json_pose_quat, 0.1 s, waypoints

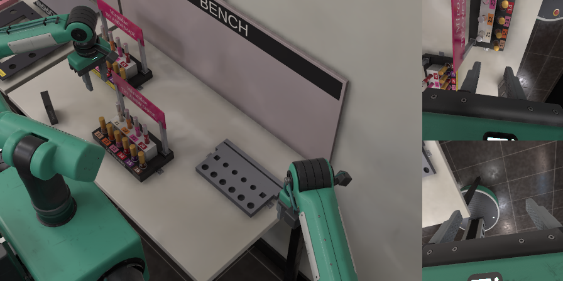R 459 -294 283, 0 0 -100, 0 -100 0, 110. L 376 429 244, 0 0 -100, -100 -8 0, 40. Camera -81 -697 1434, 37 50 -78, 78 -63 -3
{"right": {"position": [0.459, -0.294, 0.283], "rotation": [0.000, 1.000, 0.000, -0.001], "gripper": 0.110}, "left": {"position": [0.376, 0.429, 0.244], "rotation": [0.000, -0.733, 0.680, -0.001], "gripper": 0.040}}

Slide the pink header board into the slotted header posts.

{"right": {"position": [0.460, -0.295, 0.282]}, "left": {"position": [0.373, 0.431, 0.258], "rotation": [0.000, -0.734, 0.679, -0.001]}}
